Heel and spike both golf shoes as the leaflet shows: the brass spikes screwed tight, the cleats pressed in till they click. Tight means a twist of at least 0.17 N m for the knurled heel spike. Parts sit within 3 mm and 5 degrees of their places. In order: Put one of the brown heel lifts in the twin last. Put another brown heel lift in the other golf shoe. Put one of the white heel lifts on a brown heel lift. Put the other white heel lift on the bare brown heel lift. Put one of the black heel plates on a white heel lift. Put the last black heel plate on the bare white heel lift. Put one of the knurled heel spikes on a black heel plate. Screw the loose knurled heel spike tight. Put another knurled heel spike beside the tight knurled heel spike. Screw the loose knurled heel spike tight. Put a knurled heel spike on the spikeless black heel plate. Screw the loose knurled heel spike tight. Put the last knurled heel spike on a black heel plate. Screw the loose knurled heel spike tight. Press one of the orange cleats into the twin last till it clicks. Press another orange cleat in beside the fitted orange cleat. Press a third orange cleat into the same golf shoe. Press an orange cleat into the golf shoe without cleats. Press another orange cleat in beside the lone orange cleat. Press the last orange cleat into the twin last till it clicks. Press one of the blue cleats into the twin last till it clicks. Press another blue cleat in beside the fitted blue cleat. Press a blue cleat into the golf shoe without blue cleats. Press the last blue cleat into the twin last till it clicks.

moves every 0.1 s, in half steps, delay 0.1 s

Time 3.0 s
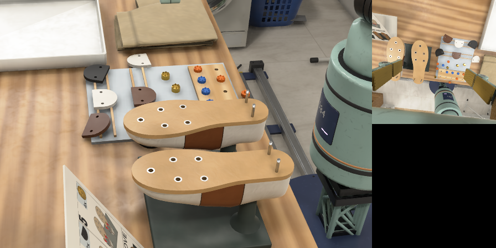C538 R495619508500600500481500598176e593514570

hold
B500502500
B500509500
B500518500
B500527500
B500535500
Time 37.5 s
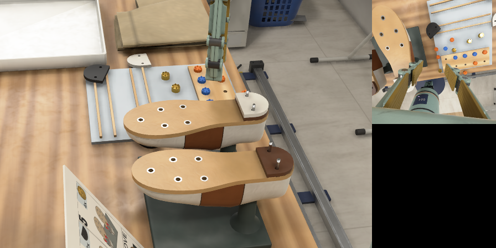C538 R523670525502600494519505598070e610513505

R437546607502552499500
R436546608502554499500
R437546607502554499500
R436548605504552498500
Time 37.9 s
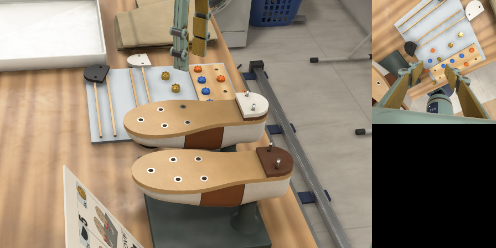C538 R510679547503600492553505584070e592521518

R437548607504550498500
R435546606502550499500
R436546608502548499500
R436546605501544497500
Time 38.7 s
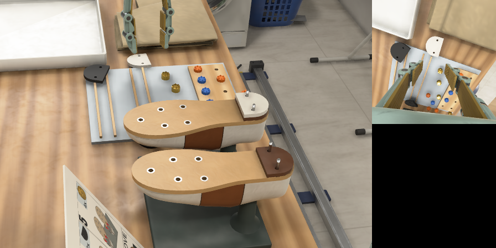C538 R484697589505599487593500536070e564547548

R475536544504512503500
R484532526504508503500
R494520510
hold
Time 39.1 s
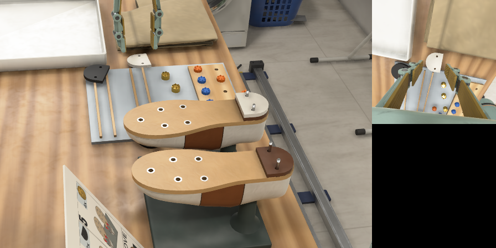C538 R478704598504599487597499526070e558556556

hold
hold
R500514500
R501526497
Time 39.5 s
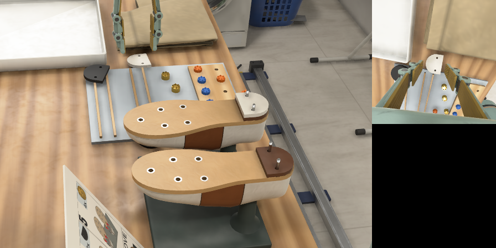C538 R478705599503599488597500525070e558556556

R500534496
R500530496
R501524497
R501518497
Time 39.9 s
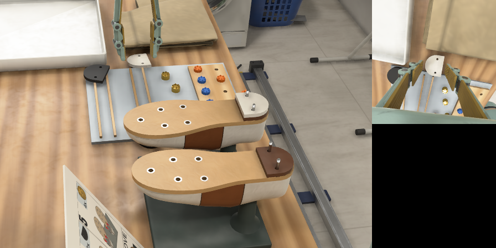C538 R478711598503599488597500525070e556558557

R501510497
R499506498
R500504500
R500502500500500500476
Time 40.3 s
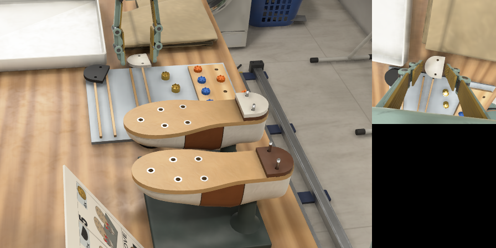C538 R478713598503599488597500525070e555559557

hold
hold
hold
hold
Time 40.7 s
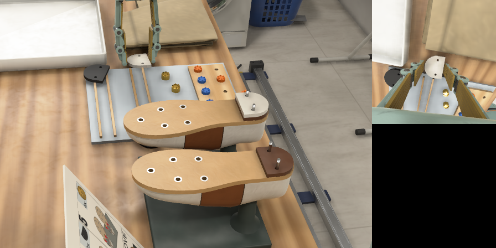C538 R478714598503599488597500525058e555559557

hold
hold
hold
R503472496500498500500
R507446487501494502500
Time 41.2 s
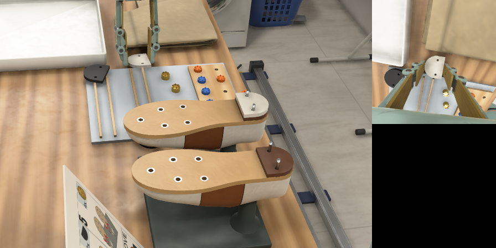C538 R478714598503599488597500525056e555559557

R522426458502480504500
R536432428500466504500
R547438407499454503500
R553446400499448503500
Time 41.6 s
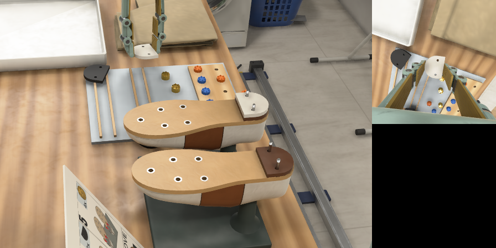C538 R483700587501599490591503541056e563548549

R554452393499442503500
R556450392499436503500
R554450393497430504500
R554450393496426502500
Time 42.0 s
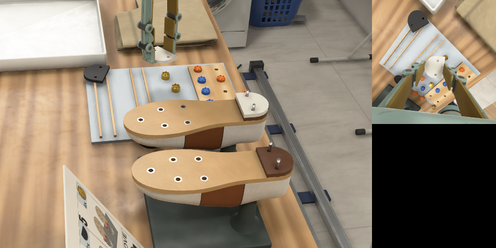C538 R495690566500600493565505576056e575533533

R553452395496424502500
R552452394499422503500
R554452393499420503500
R554450393499418503500
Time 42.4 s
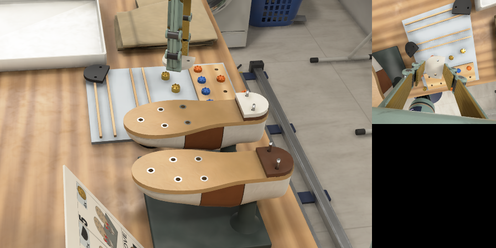C538 R506680544500600495515505599056e589522518

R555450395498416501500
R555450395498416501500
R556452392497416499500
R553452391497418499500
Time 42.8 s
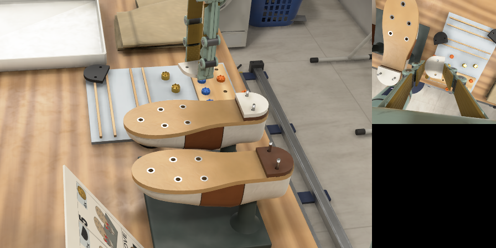C538 R517670522500600498456502590056e606514504

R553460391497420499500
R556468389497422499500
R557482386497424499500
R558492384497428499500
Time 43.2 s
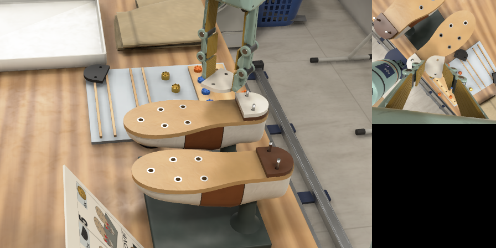C538 R529662500499600500414499552056e623509495

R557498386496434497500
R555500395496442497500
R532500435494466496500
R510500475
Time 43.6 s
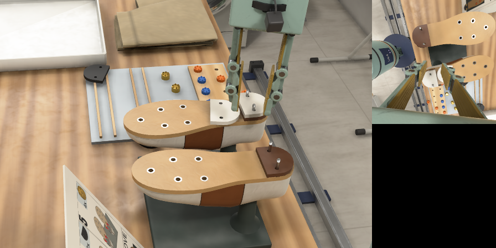C538 R540661477498600503400498510046e634507489

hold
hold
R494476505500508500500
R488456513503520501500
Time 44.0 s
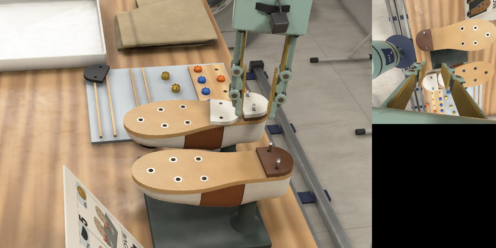C538 R540661477500600500400500509046e635507489

R481464521501546502500
R470494530500574500538
R467512532499588498500
R471514528499590498500
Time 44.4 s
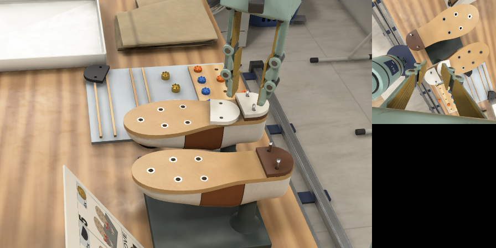C538 R536656481500600500411499546046e636507490

R477516525500590500500
R477518525503588501500
R476518528503588501500
R475522526501584502500
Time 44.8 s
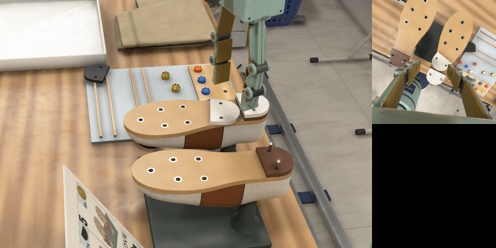C538 R530659487501600500458501591084e628508491

R479526521501568502500
R486528516503550501500
R491520509503526501500
R497508504
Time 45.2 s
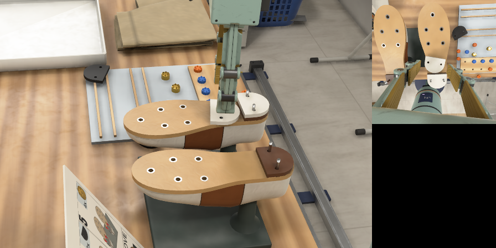C538 R526665491501600500502500600084e621509492

hold
hold
R499512498
R500526500
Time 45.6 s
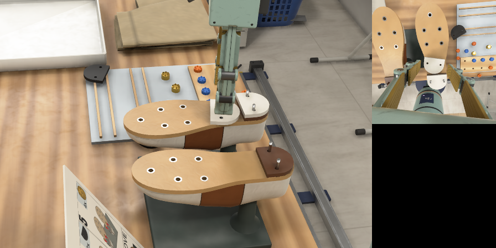C538 R526665491500600500503500600084e620509492

R500534500500498500500
R503532501
R500524500
R500518500
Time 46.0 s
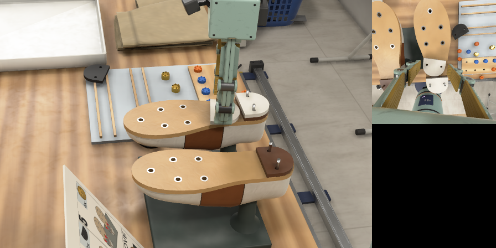C538 R527672491501600500502500600084e616510492

R500510500
R500506500
hold
hold
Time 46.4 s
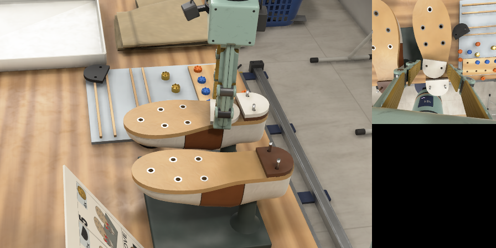C538 R526674491500600500502500600084e615511492

R500500500500500500476
hold
hold
hold
hold
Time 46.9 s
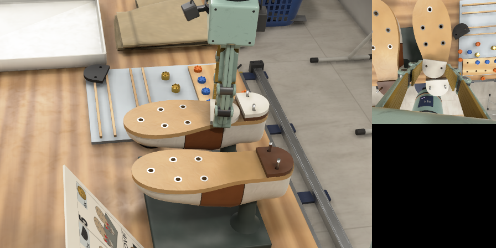C538 R526674491500600500502500600071e614511492

hold
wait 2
R500472496
R500448487500498500500
R498444452500494500500
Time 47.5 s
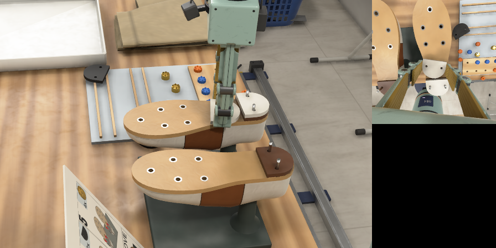C538 R526672491500600500502500600071e616511491

R498462416500490500500
R518478393499484498500
R542486392497482499500
R566494409495482498500
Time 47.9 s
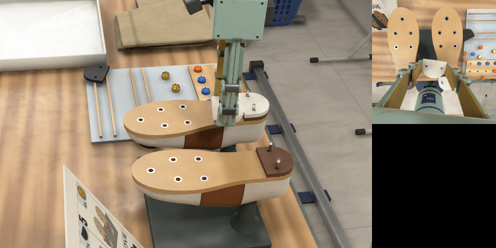C538 R527663477500600503495497600071e622509487

R578496428493484499500
R578498446492488497500
R566502458494492496500
R544512471
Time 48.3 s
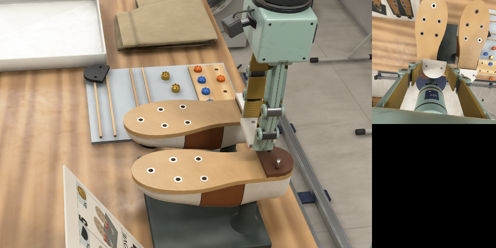C538 R542662461498600502484498599071e634507485

R527516482497498495500
R510514493
R504506500
hold
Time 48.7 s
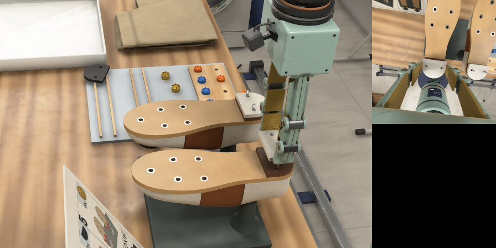C538 R548664456500600501482499598071e636507485

hold
hold
R500502500
R500506500
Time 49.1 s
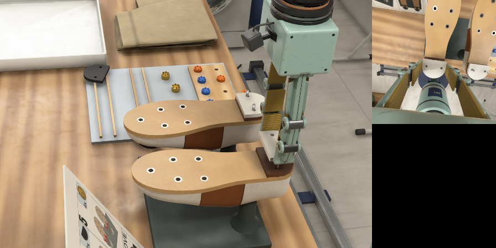C538 R548664457500600500482500598071e636507485

R500510500
R500510500
R500510500
R499510498
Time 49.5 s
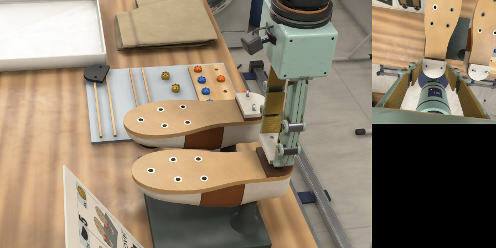C538 R548666457501600500482500598071e635507485

R499512498
R500510500
R500510500
R500510500
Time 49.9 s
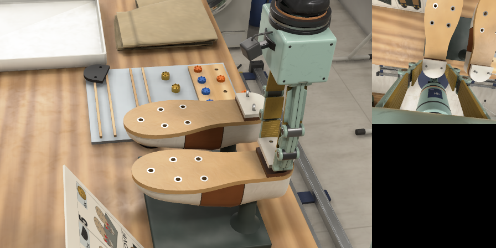C538 R548668456501600501482500598071e633507484

R500510500
R500510500
R500510500
R500510500
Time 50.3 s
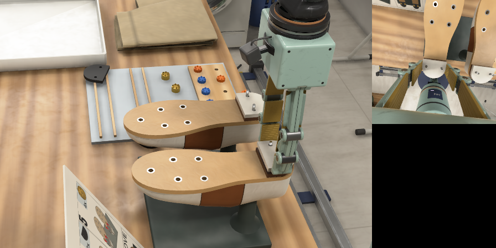C538 R548670456501600500482500598071e632507483

R501506502
hold
hold
hold
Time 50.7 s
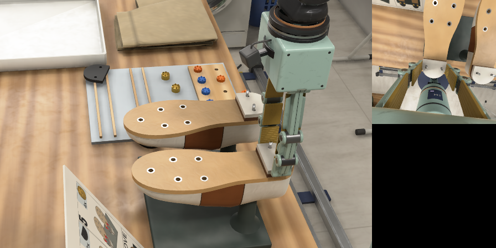C538 R548672457500600500482500598071e631508483

R499502498500500500513
hold
hold
hold
hold
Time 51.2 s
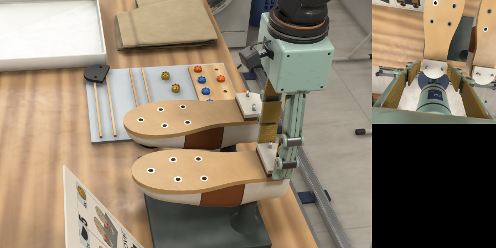C538 R548672456500600500482500598084e630508483

hold
R497470504500498500486
R491442513500496500500
R469442545500490500500
R439472575500486500500
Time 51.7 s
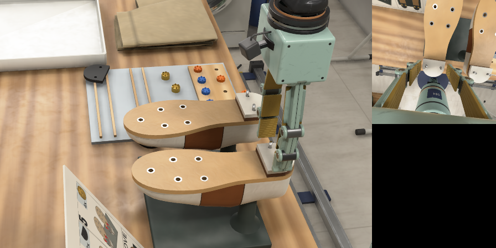C538 R548666457500600500481500598074e635507485

R419498598499480498500
R419508605502476499500
R415516607504474500500
R418518604505472502500
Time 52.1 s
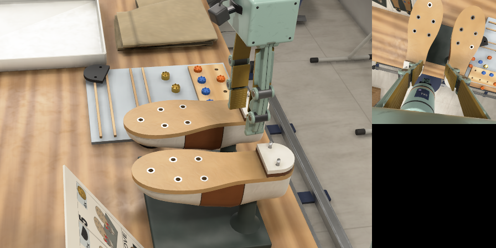C538 R533663475501600497467503594070e627508488

R417518606506470504500
R417518606506468504500
R417518606506468504500
R417520606506466504500
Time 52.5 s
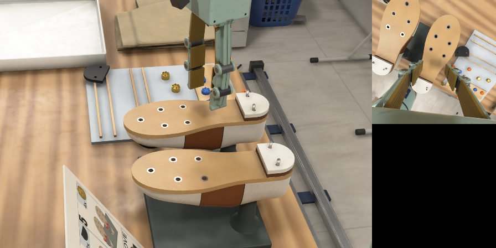C538 R516666496502600497448503585070e610512494

R419524605504464504500
R419530603504464504500
R421536602505466506500
R420544600505466506500
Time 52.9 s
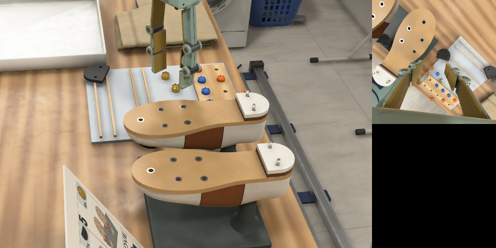C538 R500671517502600497428504569070e593519503

R422548599504466504500
R420550600506466504500
R421550602504466504500
R421550602504468504500
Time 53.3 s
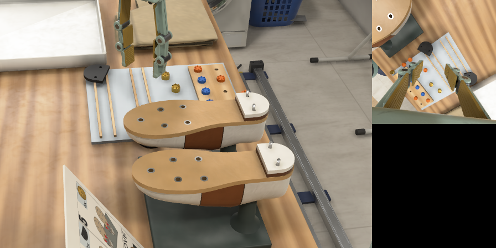C538 R484680538502600498413503550070e576529514

R423552601504470504500
R423550597504472504500
R425548596505476506500
R429546591504480504500
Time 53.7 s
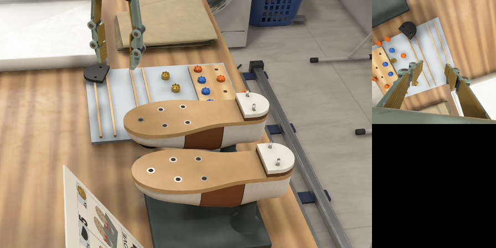C538 R468689558503600498404503529070e560542526

R440542577503484505500
R451540563503488505500
R468536543505492506500
R481532525504496504500
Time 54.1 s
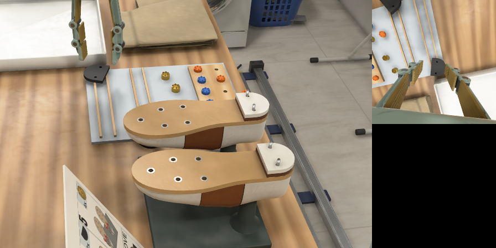C538 R455698574502600498402503518070e548555536

R492520511504498504500
hold
hold
R500500500
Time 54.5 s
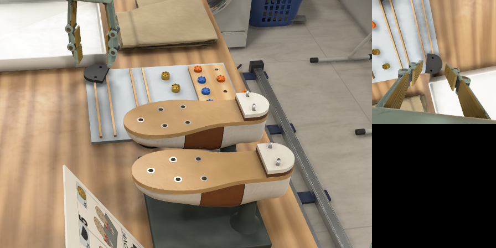C538 R453702577501600500401501515070e546558538

hold
hold
R501512502
R501526502
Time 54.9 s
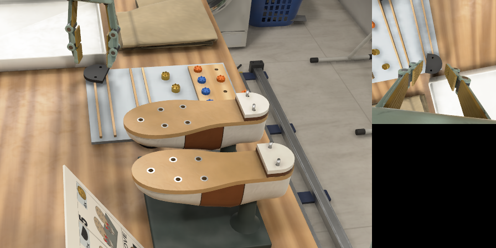C538 R453702577500600500401500515070e546557537

R501536502
R500532500
R498524501
R500518500
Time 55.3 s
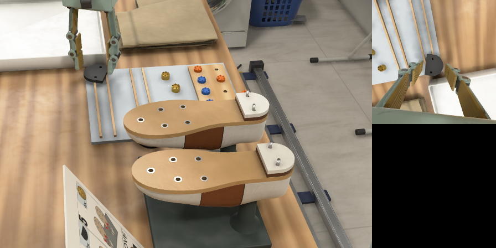C538 R453708577500600500401500515070e544560539

R500510500
R500506500
hold
R500502500500500500476
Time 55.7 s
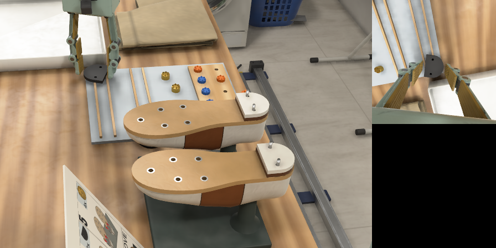C538 R453711577500600500401500515070e543561539

hold
hold
hold
hold
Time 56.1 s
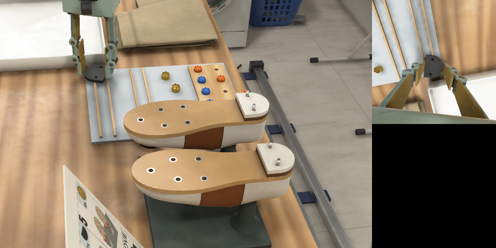C538 R453711577500600500401500515056e543561539

hold
hold
hold
R503470496500504500500
R513440489500510500500
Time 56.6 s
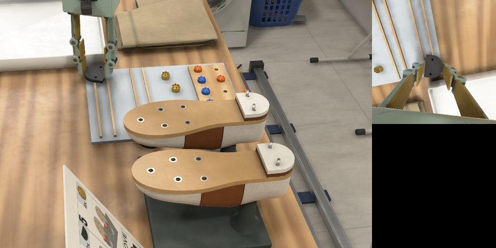C538 R453711577500600500401500516054e543561539

R540422464500528500500
R566434440499546498500
R587442423499562498500
R593446418498572496500
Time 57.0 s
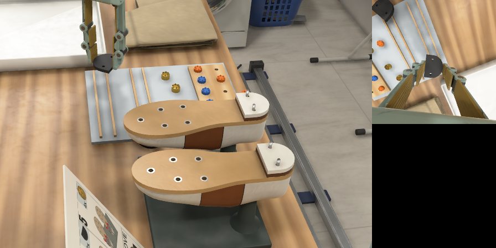C538 R462697569498600501408498539054e553550533

R590452420496578496500
R583458425496578496500
R579460429495576494500
R575462431495576494500
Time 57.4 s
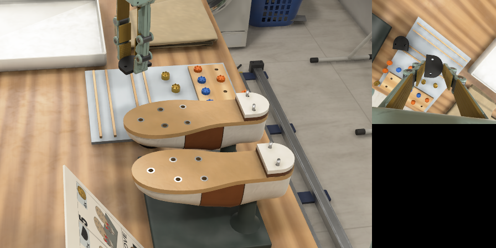C538 R480687552498600501443497582054e570534522

R573464435496576496500
R573464435497578495500
R571462436497578495500
R569464437496576496500
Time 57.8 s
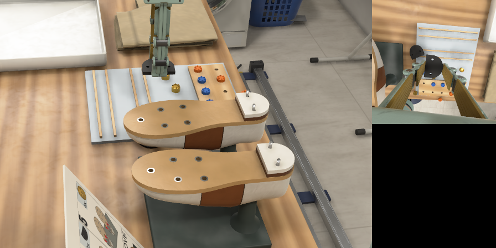C538 R495680539498600501495499600054e585524513

R571464436496576497500
R573464435496576497500
R573462435496574497500
R573462435496574496500
